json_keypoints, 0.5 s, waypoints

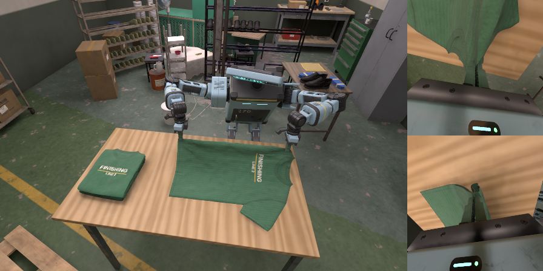R 463 -471 171, 11 0 -99, -99 9 -11, 4. L 517 160 167, 9 -1 -100, -99 9 -9, 4. Base. Camera 1445 -286 1045, -76 -4 -65, -5 100 1
{"right": {"points": [450.3, -470.5, 290.4, 474.8, -472.2, 172.3, 451.1, -470.0, 169.8]}, "left": {"points": [506.2, 160.6, 286.2, 505.2, 160.7, 165.6, 528.7, 158.7, 167.8]}, "base": [0.0, 0.0, 0.000]}

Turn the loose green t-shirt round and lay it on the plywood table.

{"right": {"points": [442.4, -469.7, 354.5, 475.1, -472.1, 238.5, 453.2, -470.1, 234.5]}, "left": {"points": [499.3, 161.5, 348.7, 508.5, 161.3, 228.5, 530.4, 159.3, 232.3]}}
